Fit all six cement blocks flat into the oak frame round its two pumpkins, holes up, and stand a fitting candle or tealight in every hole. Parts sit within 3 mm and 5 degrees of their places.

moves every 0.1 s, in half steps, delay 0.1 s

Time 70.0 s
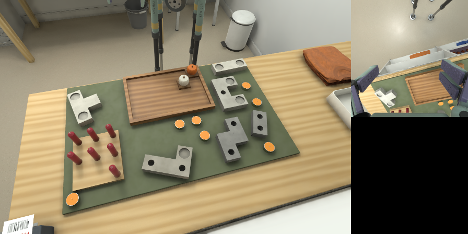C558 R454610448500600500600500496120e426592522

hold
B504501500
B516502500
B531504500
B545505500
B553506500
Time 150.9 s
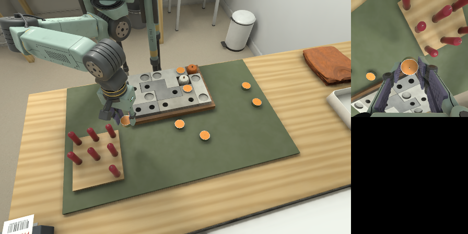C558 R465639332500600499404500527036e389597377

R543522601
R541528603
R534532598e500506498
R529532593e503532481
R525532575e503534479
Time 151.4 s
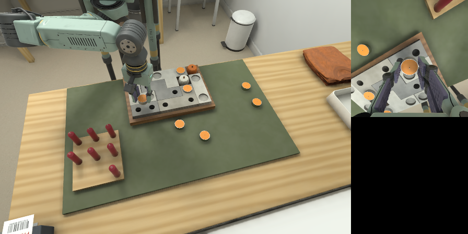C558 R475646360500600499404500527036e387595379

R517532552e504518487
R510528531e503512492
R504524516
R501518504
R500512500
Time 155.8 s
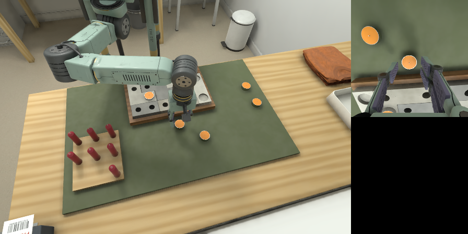C558 R509659342499600500401500483049e421607359

R500508500
R500516500
R500524500
R500526500
R500520500
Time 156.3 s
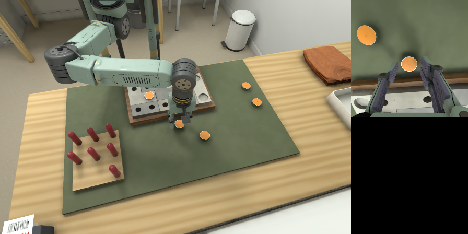C558 R509663342500600500401500484049e421609359

R500512500500500498484
R500508500
R500506500
hold
hold
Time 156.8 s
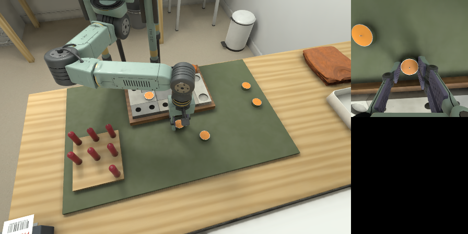C558 R509665342500600500401500484037e420610358

hold
R500500500500500500496
R500496500
R500488500
R500470502
R499452504
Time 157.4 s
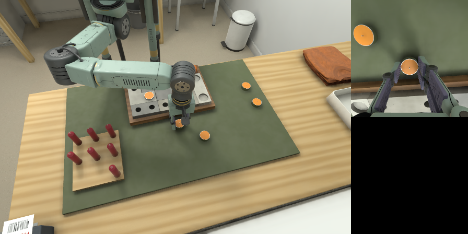C558 R509664342500600500401500484036e420610359

R494444515
R486446532
R476456556500500502500
R467474579
R459486597e454490517
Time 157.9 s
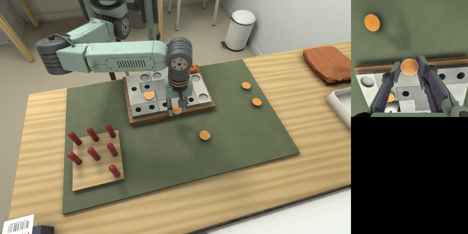C558 R505650352500600499401500484036e417602361

R454496605
R453500610
R453502614
R455504607
R458508601
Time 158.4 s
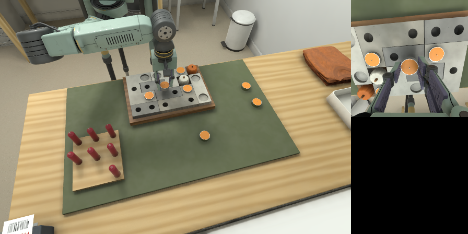C558 R492649381500600499401500484036e404599367

R464512586e479502509
R473514568
R482516545
R491514523
R497510508
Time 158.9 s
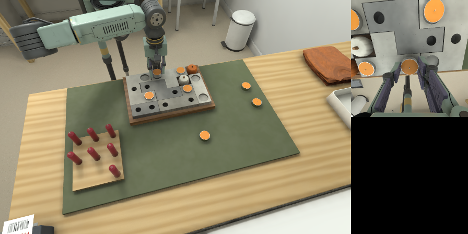C558 R484653399500600499401500484036e399597370

R500506502
hold
R500502500
hold
hold
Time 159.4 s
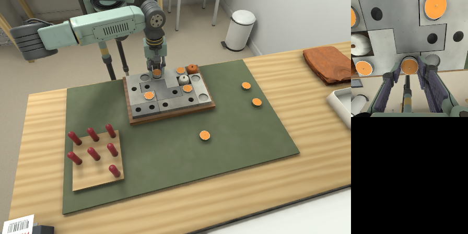C558 R484654400500600500401500484036e399598370

hold
R500502500
R500504500
R500508500
R500508500
R500508500
R500508500
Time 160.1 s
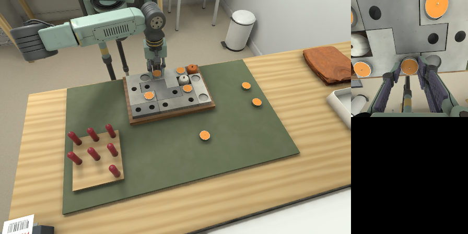C558 R484656400500600500401500484036e399598370

R500506500
hold
hold
R500500500500500500510
R500500500500500500507
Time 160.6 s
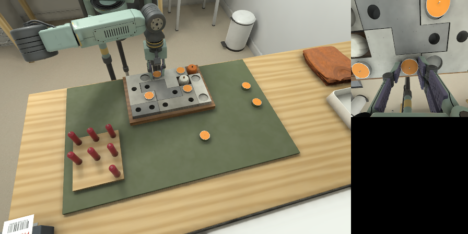C558 R484657400500600500401500484036e399599370

hold
hold
hold
hold
R502486500
R504470499500498500500
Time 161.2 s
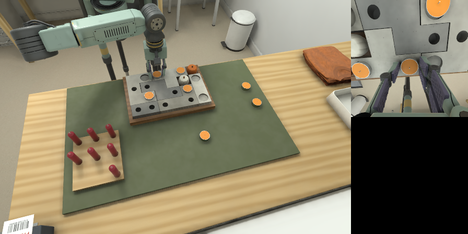C558 R484656400500600500401500484043e399599370

R516460498500492500500
R534460497500484500507
R560474496500474500500
R582492494500464500500e592500467
R600500494500456500500e612508464
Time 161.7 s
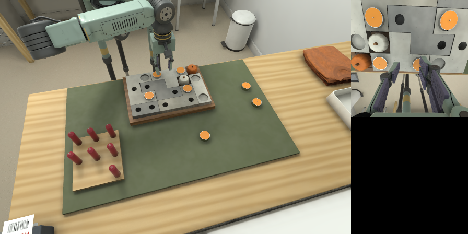C558 R492648399500600500404500472043e407595368

R610500492500452500500
R612500492500450498500
R614502492500448498500
R614502492500448498500
R616504492500448498500
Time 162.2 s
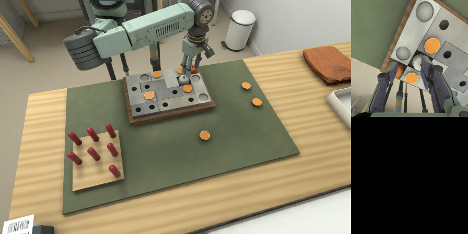C558 R521648397499600500426500433050e439597361

R614510492500448498500e608532507
R616516492500448498500
R618522491497448496500
R616526492497448496500
R616528492500448498500
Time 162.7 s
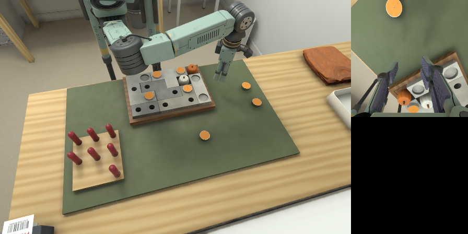C558 R556651395499600500471500404050e469604365

R610528492500450498500
R598526492499454496500
R580520493497464496500
R556516494498474498500
R534510497498484498500
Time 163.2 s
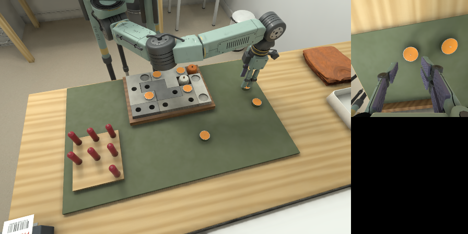C558 R580657394499600500509501400050e493610377

R516504496
R504502497
hold
hold
R500508500
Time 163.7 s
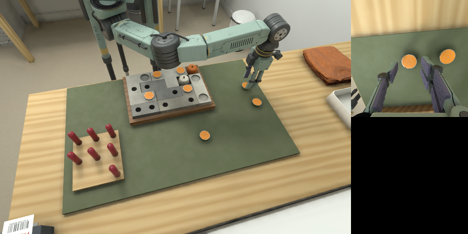C558 R584659393500600499516500401050e496611380

R500516500
R502524500
R502526500
R500522500
R500512498502500500484
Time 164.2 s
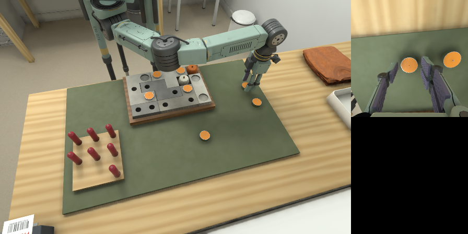C558 R585664393500600499516499401050e496614379

R500508500
hold
R500502500
hold
R500500500500500500496
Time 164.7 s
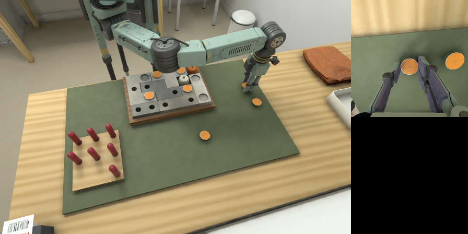C558 R585665393500600500516500401037e496615379

hold
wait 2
R500494500
R496488501500498500500
R482476501500492500500
R464468501500484500500
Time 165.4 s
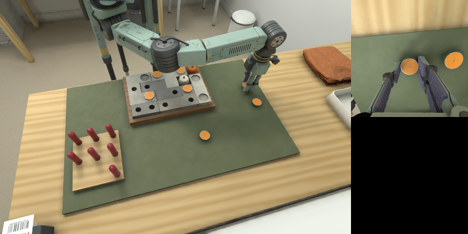C558 R584664393500600500517500401036e496614378

R438462505500474500500
R418462506500464500500
R398460506500456502500
R388462508500452502500
R382464509500448502500e409496458
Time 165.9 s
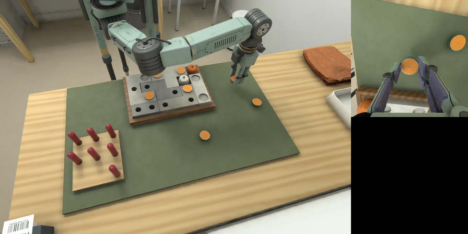C558 R566654394501600499543499410036e480609369

R384470506503450504500e406488467
R390484508503452504500e406476477
R398496508501456504500
R418506506500464502500
R440516502502474502500
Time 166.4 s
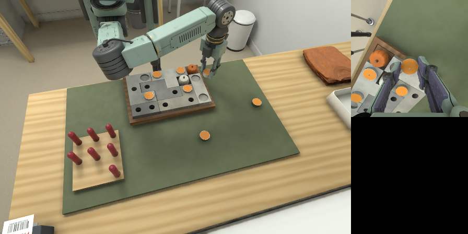C558 R536648396501600499578499438036e455605360

R466522503502484502500
R486524502500492502500
R496520501
R500512500
R500506500
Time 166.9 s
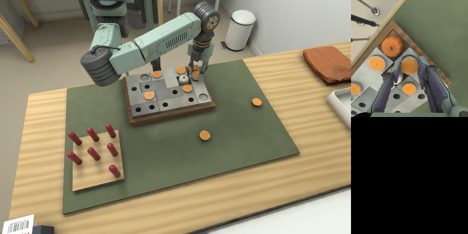C558 R527653397500600500586500449036e447609358

hold
R500500500
hold
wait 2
R500500500502500500500
R500504500
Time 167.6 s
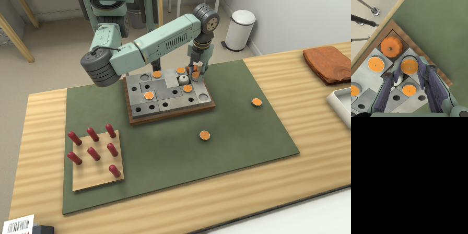C558 R527654397500600500586500449036e447610358

R500506500
R500508500
R500508500
R500508500
R500508500
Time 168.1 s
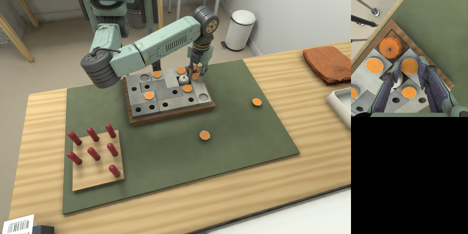C558 R527656397500600501586500449036e447611357

hold
hold
hold
R500500500500500500510
R500500500500500500507
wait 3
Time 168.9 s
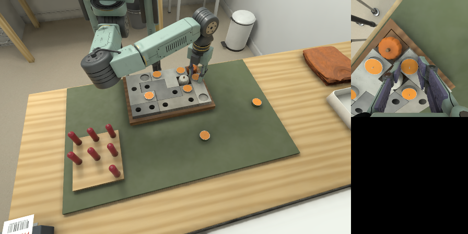C558 R527657397500600501586500449038e447611357

hold
hold
hold
R500486500
R504470497
R517460494
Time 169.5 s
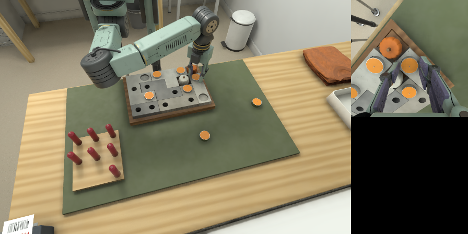C558 R527655397500600501586500449043e447611357

R537460487
R561476475
R584494464500500500507
R601508457
R615516453
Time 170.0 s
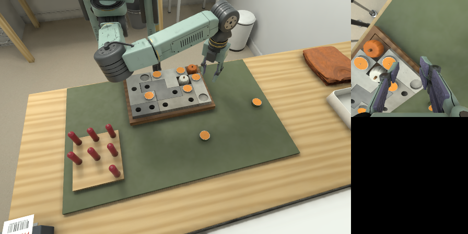C558 R542648390500600501586501449048e457607360

R620522451498500498500
R622526450
R617528453
R615528453
R599524458
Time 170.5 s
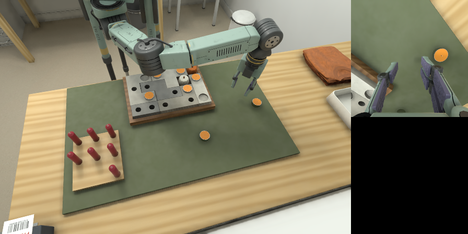C558 R574654378499600501586502449050e484610371

R586522464
R559516475
R534510485
R517504492
hold
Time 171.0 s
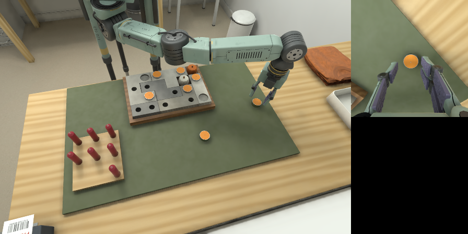C558 R591658371500600501586501449050e504613387

hold
hold
R500510500
R502518500
R502524498
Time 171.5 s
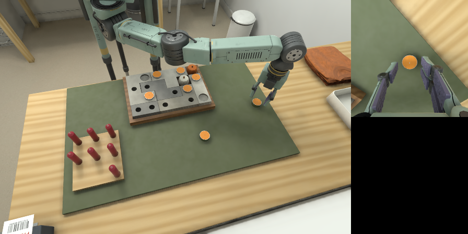C558 R592660371500600500586500449050e504614387

R500526500
R498522500
R500514500500500500484
R500508500
hold
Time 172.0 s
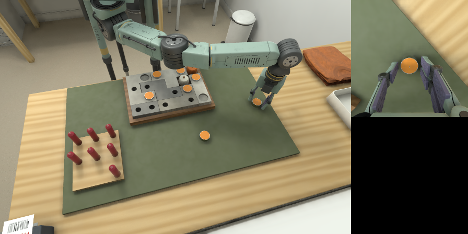C558 R592665370500600500586500449049e503617385

R500502500
hold
R500500500500500500496
hold
hold
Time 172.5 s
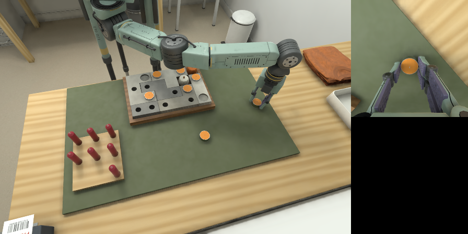C558 R592665371500600500586500449036e503617385

R500496500
R498490500
R490478501
R474470500
R447466499
R423466499
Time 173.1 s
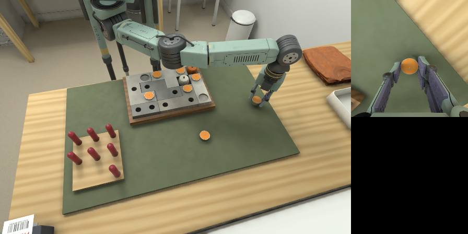C558 R589661371500600500586500449036e500614383

R401464500
R383464500
R377474501e389490443
R373482500e384498450
R381492501
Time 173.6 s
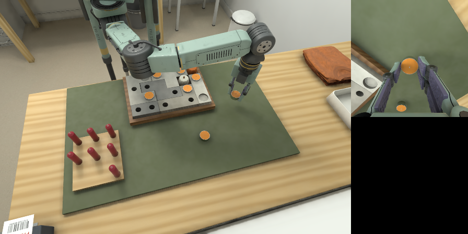C558 R562652371501600499586499449036e473609365

R387498500
R413500500
R439502501e443490494
R464506501e462480501
R484510500e482484503
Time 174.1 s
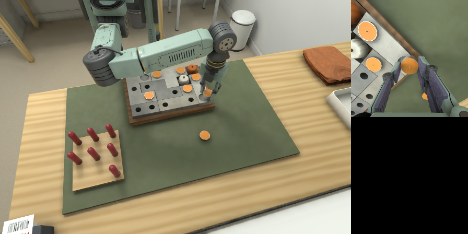C558 R537651370501600500586499449036e447609358

R494512499e494494501
R500510500
R500506500
hold
hold
